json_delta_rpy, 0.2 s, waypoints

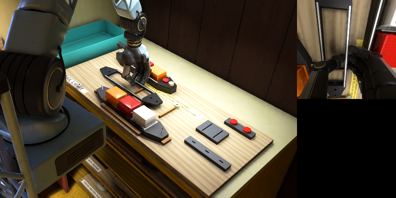R 674 231 43, 5 -1 -100, 99 -12 5, 4, tips 0 -15 176, 30 13 178, 0 13 178, -30 12 178. Base. Camera -221 -559 827, 63 50 -60, 64 -76 4

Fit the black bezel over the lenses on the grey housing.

{"arm": {"position": {"x": -1.5, "y": 1.4, "z": 0.7}, "rotation": {"roll": 0.1, "pitch": 0.0, "yaw": 0.0}, "grip": 0.00, "thumb": {"thumb_x": 0.0, "thumb_y": 14.8, "thumb_z": -6.6}, "index": {"index_x": 0.0, "index_y": -6.4, "index_z": -2.4}, "middle": {"middle_x": 0.0, "middle_y": -8.2, "middle_z": -3.1}, "ring": {"ring_x": 0.0, "ring_y": -7.8, "ring_z": -2.9}}, "base": {"forward": 0.1, "left": 0.0, "turn_left": 0.0}}
